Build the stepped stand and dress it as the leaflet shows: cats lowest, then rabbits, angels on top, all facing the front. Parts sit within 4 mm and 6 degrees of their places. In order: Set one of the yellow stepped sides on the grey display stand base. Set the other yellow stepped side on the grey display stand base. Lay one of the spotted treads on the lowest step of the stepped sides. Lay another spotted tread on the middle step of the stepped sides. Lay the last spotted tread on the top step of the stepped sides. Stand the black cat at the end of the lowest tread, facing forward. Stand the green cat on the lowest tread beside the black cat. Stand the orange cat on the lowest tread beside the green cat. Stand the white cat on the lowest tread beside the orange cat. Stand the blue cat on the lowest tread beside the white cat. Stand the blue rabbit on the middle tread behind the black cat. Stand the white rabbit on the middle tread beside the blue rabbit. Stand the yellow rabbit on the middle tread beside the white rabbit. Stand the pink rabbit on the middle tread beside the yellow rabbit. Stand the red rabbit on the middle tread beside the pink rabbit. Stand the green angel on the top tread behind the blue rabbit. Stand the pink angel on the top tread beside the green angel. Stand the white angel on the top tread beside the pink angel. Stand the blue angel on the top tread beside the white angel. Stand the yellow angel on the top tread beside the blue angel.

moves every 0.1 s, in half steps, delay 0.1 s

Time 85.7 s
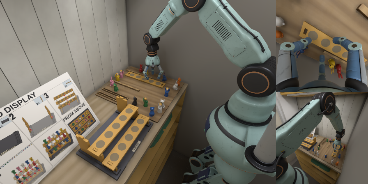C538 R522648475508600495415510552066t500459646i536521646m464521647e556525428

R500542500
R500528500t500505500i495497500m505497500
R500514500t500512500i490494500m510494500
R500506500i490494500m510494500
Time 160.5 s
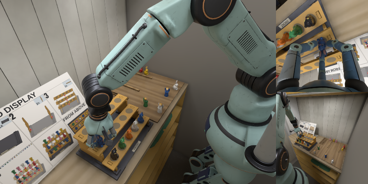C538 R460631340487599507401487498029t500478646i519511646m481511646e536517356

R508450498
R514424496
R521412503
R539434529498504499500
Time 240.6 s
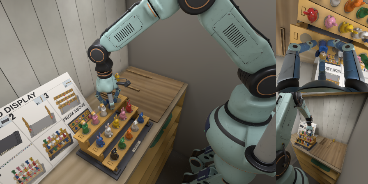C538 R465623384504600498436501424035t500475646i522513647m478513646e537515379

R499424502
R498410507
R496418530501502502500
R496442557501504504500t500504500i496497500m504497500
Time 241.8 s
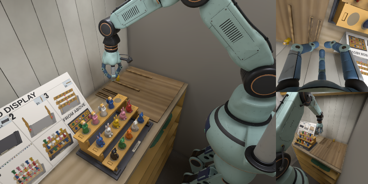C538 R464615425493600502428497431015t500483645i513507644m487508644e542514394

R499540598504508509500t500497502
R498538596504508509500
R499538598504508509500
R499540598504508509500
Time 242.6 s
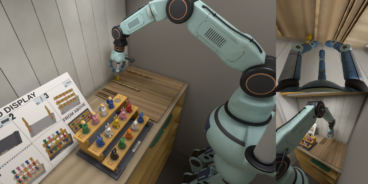C538 R463633470480598509421489440023t500480647i517510647m483510646e539534418

R499530575504506507500
R500520554502504506500
R499510527501502504500
hold
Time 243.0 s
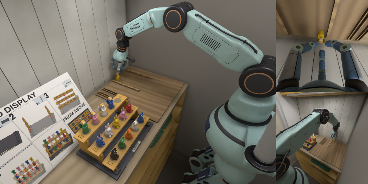C538 R463637482477597510420487442023t500480647i517510647m483510646e539542424

hold
hold
hold
R494520502500502500500
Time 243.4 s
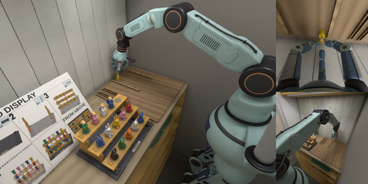C538 R463638483476597511420487442023t500480647i517510647m483510646e539542424

R488540503
R489544505500502500500
R491534504
R496520501
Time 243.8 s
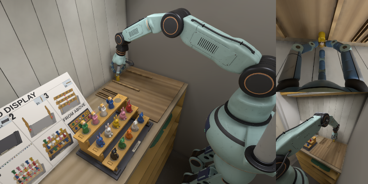C538 R461646483477597511419487443023t500480647i517510647m483510646e537549425

R498506501
hold
Rt500505500i495498500m504497500
hold
Rt500505500i495497500m504497500
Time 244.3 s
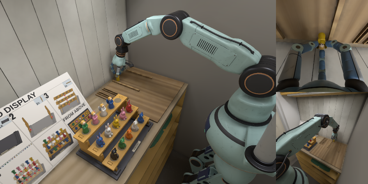C538 R461647483477597511419487443020t500482647i516509647m484509647e537550425

Rt500506500i495497500m504497500
Rt500503499i497498499m503499499
Rt500506496i492495495m508496495
Rt500510494i487492491m513493492
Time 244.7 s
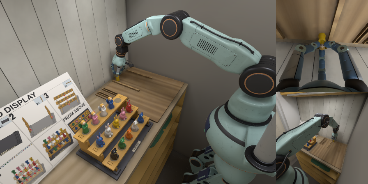C538 R461646483477597511419487443015t500485647i513508648m486508647e537550425

Rt500511494i486492491m514492492
Rm513493493
hold
hold
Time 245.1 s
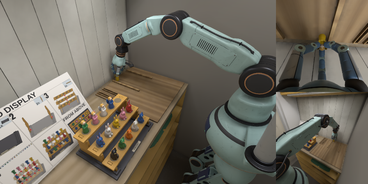C538 R461647483477597511419487443012t500486646i512507646m488507646e537550425

R500478500
R499452498
R502426491
R505412480
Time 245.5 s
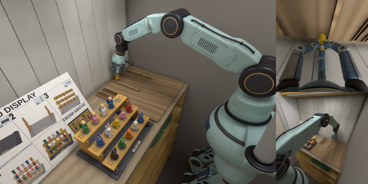C538 R461642483476597511419487443012t500486646i512507646m488507646e538547425

R506412461
R507420440499502498500
R511440423
R513456410500502500500
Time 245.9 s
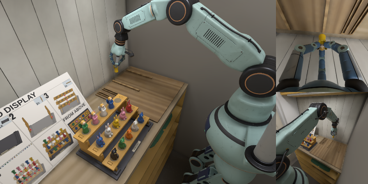C538 R462622473477597512418487444012t500486646i512507646m488507646e542527415

R514472403
R513482399498502501500
R513486399498502499500
R513488399499502498500
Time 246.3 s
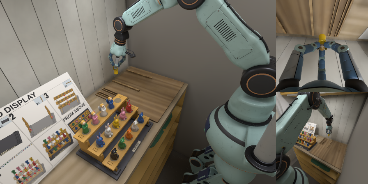C538 R465616452476596512418487445012t500486646i512507646m488507646e547514403

R513488399499502498500
R514488397
R515486399498502501500
R515486399
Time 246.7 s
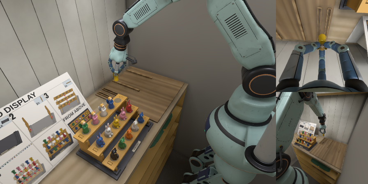C538 R468613430477597512417487446012t500486646i512507646m488507646e551505392

R513488399500502500500
R513488399499502498500
R513488401498502499500
R512490406498502501500
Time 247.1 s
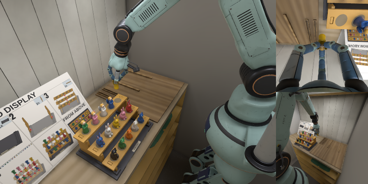C538 R470610408477596513416487447012t500486646i512507646m488507646e556500382

R509504431500502500500
R504520462
R500518485
hold
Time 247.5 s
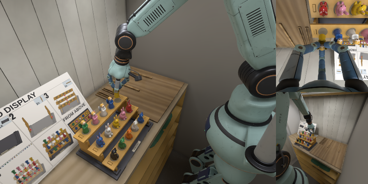C538 R472612395477596513415487448012t500486646i512507646m488507646e556499379

R500500500498500501500
hold
R500500500
hold
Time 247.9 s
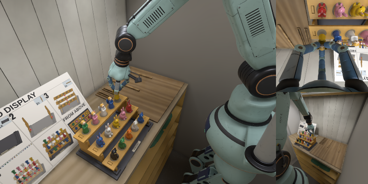C538 R472612395477597513415487449012t500486646i512507646m488507646e556499379

R500504500499500496500
R500506500498498492500
R498508501497498490500
R499508502498498492500
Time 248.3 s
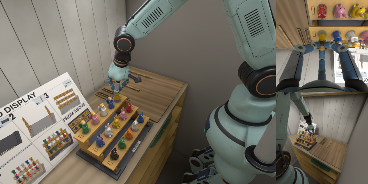C538 R472613395481597511415489448012t500486646i512507646m488507646e554501379

R501512502498498494500
R500516500t500508496i490494494m509494495
R500512500499500498500t500503499i497498499m503498499
R500504500t500499500i501501500m499501500
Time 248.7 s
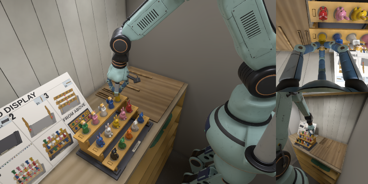C538 R472616395484598510415492447012t500486646i512507646m487507646e552502380

Rt500497500i503502500m497502500
Rt500496500i503502500m497502500
hold
Ri502501500
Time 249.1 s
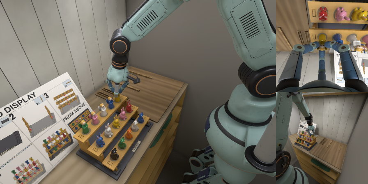C538 R472616395485598510415492447019t500482646i515509646m485509646e551502380

Rt500499500
Rt500499500m499501500
Rt500499500i501500500
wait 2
R503478497
R509454494
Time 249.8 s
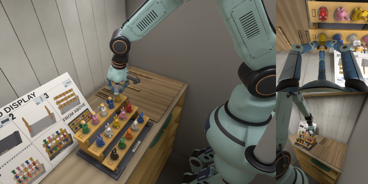C538 R472616395485598510415492447023t500480646i517510646m483510646e551502380

R514432484498508501500
R519424470496520499500t500494500i506503500m495503500
R520438451493536498500t500482500i516509500m484509500
R521458437488550495500t500478500i520511500m480511500
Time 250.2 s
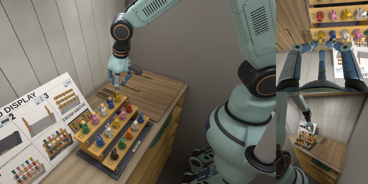C538 R476600388486599509408491461034t500474647i522512647m479512646e561496376

R521466430486556495500t500483500m484509500
R521466432488556495500
R521466432488558495500
R521466432490558494500i501501500
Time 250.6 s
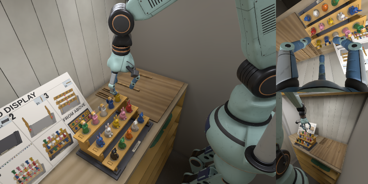C538 R480593375492600506400492497069t500458647i537521647m463521647e564494373

R521466432490556492500
R520468435492554492500
R515476448494544493500
R511482464495532495500
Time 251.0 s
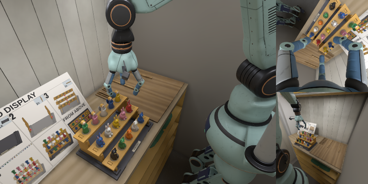C538 R485586359499600502409498541070t500457647i537521647m463521646e567492369

R506490482497516497500
hold
hold
hold
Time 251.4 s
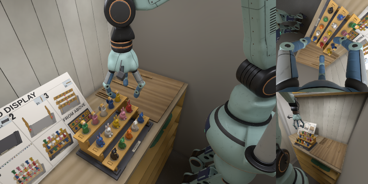C538 R486585357500600500412500548070t500457647i537521647m463521646e567492369

hold
hold
hold
hold
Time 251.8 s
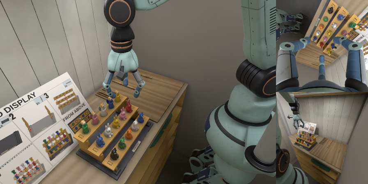C538 R486585357500600500412500547070t500457647i537521647m463521646e567492369

hold
hold
hold
hold
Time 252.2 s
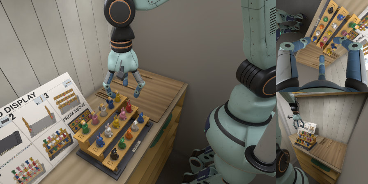C538 R486585357500600500412500547070t500457647i537521647m463521646e567492369

done
